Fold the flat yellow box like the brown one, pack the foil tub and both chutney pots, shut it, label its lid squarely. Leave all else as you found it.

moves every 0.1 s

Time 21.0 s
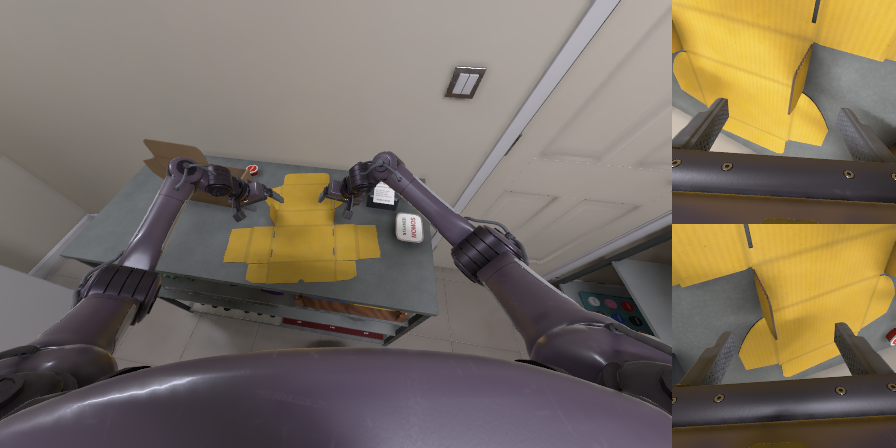C555 R499658381464587533407463497103e571597297 L441658379534587535407537497105e408601280 E499555

hold
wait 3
R500498498 L501498498
hold
R501499498
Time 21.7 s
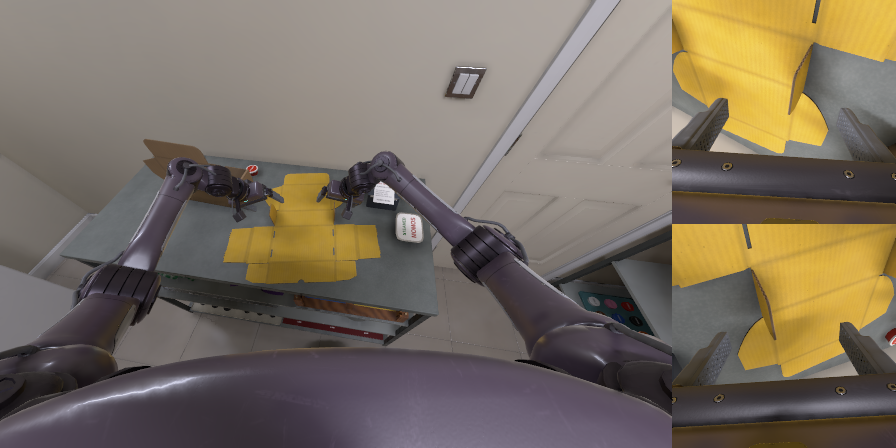C555 R499658380464587533407463497105e571597297 L441658379534587535407538497105e408602280 E499555

L501499498
hold
R504499498 L498499497500500501500
R521500493499500497500 L482499492499500504500
R538501487498499493500 L465500484498500507500
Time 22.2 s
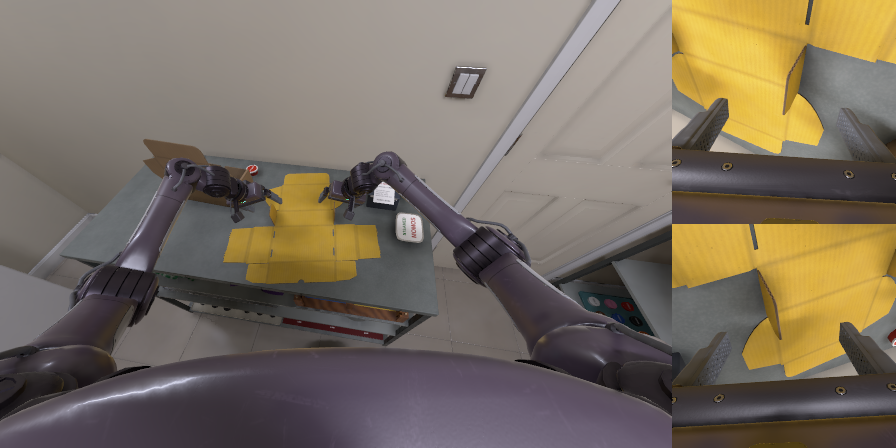C555 R502658379466588533407465497105e573598296 L438658377532588534406535496105e407601279 E499555

R544503481498499492500e524497494 L461503477498501508500
R541507475498499491500 L465508471498501508500
R535512468498499491500 L471512465497500509500
R528516464498500492500 L477516462497500509500
